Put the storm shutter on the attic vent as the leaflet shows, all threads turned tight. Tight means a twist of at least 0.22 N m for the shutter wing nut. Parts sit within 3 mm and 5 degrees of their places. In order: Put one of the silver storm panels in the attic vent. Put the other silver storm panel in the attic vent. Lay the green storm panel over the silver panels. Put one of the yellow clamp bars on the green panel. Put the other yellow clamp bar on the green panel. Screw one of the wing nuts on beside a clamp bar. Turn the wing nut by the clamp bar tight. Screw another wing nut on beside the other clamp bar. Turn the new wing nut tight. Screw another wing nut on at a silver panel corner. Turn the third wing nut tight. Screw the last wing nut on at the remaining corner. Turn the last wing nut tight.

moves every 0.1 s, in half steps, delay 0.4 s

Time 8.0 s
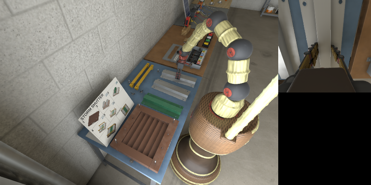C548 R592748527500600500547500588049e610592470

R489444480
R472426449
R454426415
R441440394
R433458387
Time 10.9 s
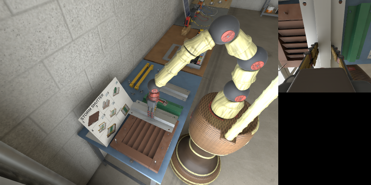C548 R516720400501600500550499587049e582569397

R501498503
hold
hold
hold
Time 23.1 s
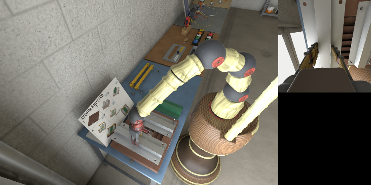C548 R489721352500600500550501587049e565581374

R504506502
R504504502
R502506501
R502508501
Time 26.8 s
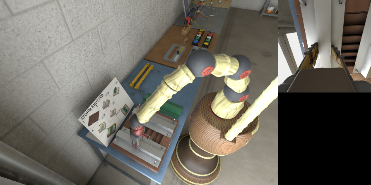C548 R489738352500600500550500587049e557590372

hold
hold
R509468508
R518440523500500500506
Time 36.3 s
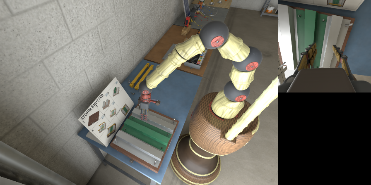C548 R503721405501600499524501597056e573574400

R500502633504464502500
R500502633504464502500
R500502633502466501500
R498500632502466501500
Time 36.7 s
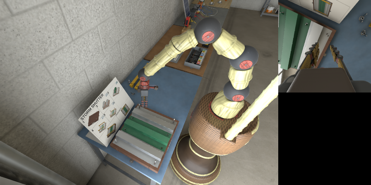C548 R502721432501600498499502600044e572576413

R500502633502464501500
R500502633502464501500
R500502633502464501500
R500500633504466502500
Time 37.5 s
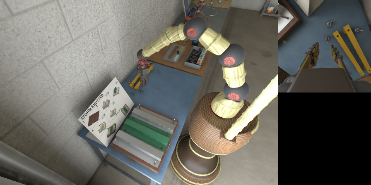C548 R501723487500600499450501587044e569588440

R500502631504466502500
R500500626504466502500
R499500619502468501500
R498500597502474501500
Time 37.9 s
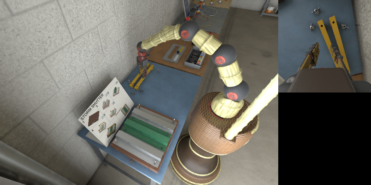C548 R500723515501600498429501571044e567599455

R499502569504482502500
R501498533504490502500
hold
hold
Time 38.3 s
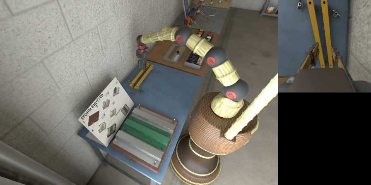C548 R500724541501600498415501553044e566615469

hold
hold
hold
R499496497
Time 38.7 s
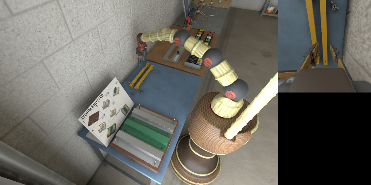C548 R500724545500600500413500549044e566618471

R498496495
hold
hold
hold
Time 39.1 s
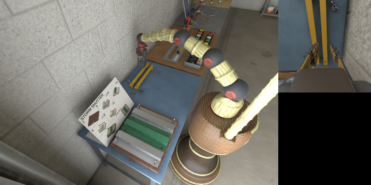C548 R500724545500600500413500549044e566618471

R493514482
R483532464
R475546452
R476546455
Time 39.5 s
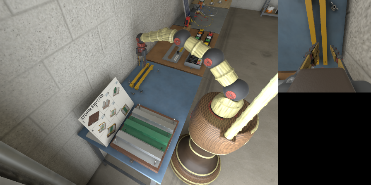C548 R500724545500600500413500549044e566618471

R485546463
R492540477500500500460
R498534490500500500460
R500530496500500500460
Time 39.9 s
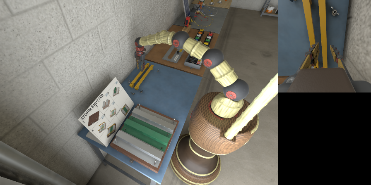C548 R495733537500600500413500549044e562620468

R501516498
hold
R502496496502500501460
hold
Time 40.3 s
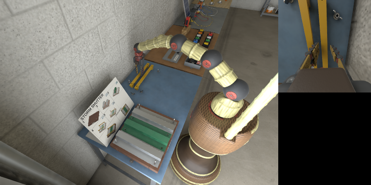C548 R494742535501600500413501549044e560625468

hold
hold
hold
hold
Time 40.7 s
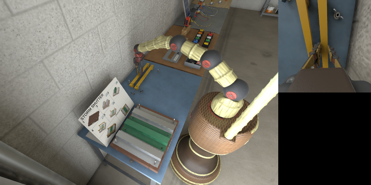C548 R494743534500600500413500549025e560625468

hold
R502470494
R505440489
R511404474
R522386449
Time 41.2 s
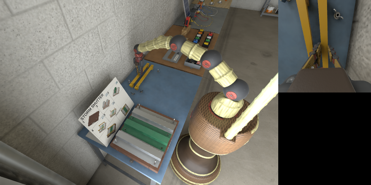C548 R494743534500600500413500549025e560625468

R531390422
R536406402
R534430386
R522446377
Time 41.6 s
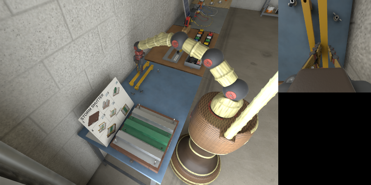C548 R495731531500600501413500549025e564610462

R508460369
R492468366
R480476365
R473484364
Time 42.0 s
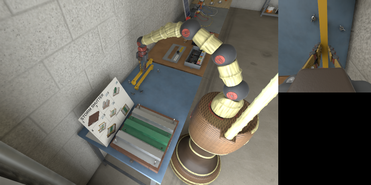C548 R502713510499600501413499550025e572589447

R468488367
R463492369
R460494370
R459496372
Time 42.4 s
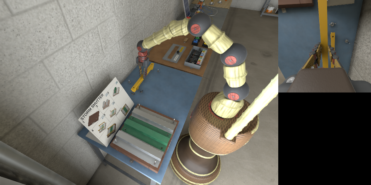C548 R500708482500600501413500550025e573580432

R457494371
R457494371
R459494372
R459496372
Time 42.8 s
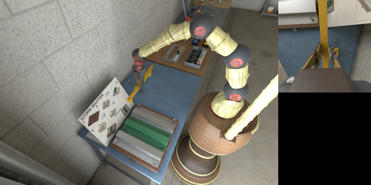C548 R491708455501600501413500550025e570577419

R457496371
R458496371
R459504373
R464514382
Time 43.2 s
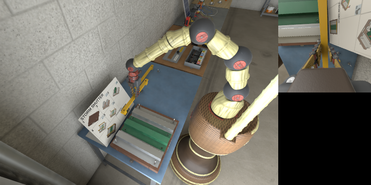C548 R482708428501600501413500550025e566578407

R474528413
R485534448
R493524480
hold
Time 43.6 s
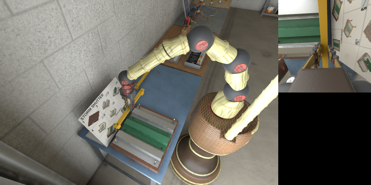C548 R473709401501600501413500550025e560582395

hold
R504494500
hold
hold
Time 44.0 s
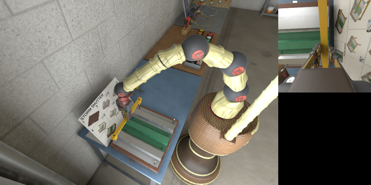C548 R470715391500600501413500549025e556585393

R504494502
R506494502
hold
R504494502
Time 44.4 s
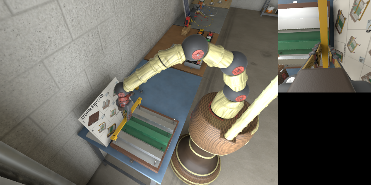C548 R470715391500600500413500549025e556585392

hold
hold
R504500502
R504504502
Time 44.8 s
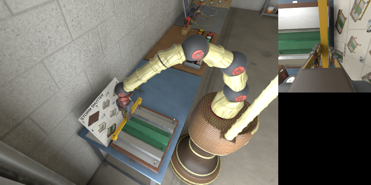C548 R470715391500600500413500549025e557585392

R504506502
R502506501
R503508499
R504508500
R504508502
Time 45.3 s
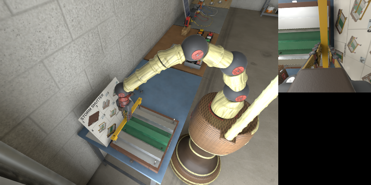C548 R470717391500600500413500549025e556586393

R504508502
R502504501
hold
hold
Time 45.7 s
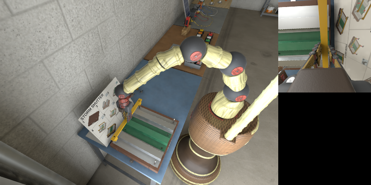C548 R470720391500600500413500549025e555587393

hold
hold
hold
R504492502
